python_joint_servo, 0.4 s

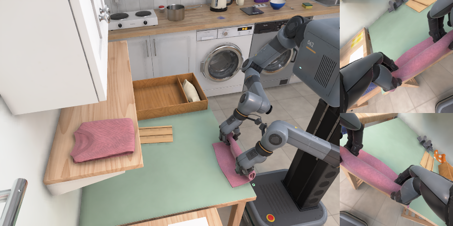R joints 23 30 -65 115 8 -86 75, 429 -5 866, -18 2 -98, 98 1 -18, 9, tips 17 32 123, 25 59 124, 6 58 124, -14 43 57. L joints -7 30 -33 125 4 -80 43, 423 161 867, -18 -4 -98, -98 -2 18, 10, tips 17 -34 123, 25 -61 124, 6 -60 123, -14 -43 57. Torso joints 738. Base. Camera 803 715 1699, -10 -76 -64, -98 17 -5
right.servo_j([0.408, 0.530, -1.141, 2.011, 0.137, -1.500, 1.309])
right.gripper.move(0.009)
right.move_thumb(0.017, 0.032, 0.123)
right.move_index(0.025, 0.059, 0.124)
right.move_middle(0.006, 0.058, 0.124)
right.move_ring(-0.014, 0.043, 0.057)
left.servo_j([-0.128, 0.524, -0.581, 2.184, 0.074, -1.393, 0.758])
left.gripper.move(0.010)
left.move_thumb(0.017, -0.034, 0.123)
left.move_index(0.025, -0.061, 0.124)
left.move_middle(0.006, -0.060, 0.123)
left.move_ring(-0.014, -0.043, 0.057)
torso.move(0.738)
base.move(0.000, 0.000, 0.000)

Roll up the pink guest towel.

right.servo_j([0.497, 0.462, -1.022, 1.890, 0.472, -1.600, 1.205])
right.gripper.move(0.000)
right.move_thumb(0.018, 0.045, 0.119)
right.move_index(0.024, 0.054, 0.122)
right.move_middle(0.006, 0.053, 0.121)
right.move_ring(-0.013, 0.043, 0.057)
left.servo_j([0.060, 0.463, -0.518, 2.045, 0.330, -1.651, 0.706])
left.gripper.move(0.000)
left.move_thumb(0.018, -0.046, 0.120)
left.move_index(0.025, -0.056, 0.123)
left.move_middle(0.006, -0.057, 0.122)
left.move_ring(-0.013, -0.042, 0.057)
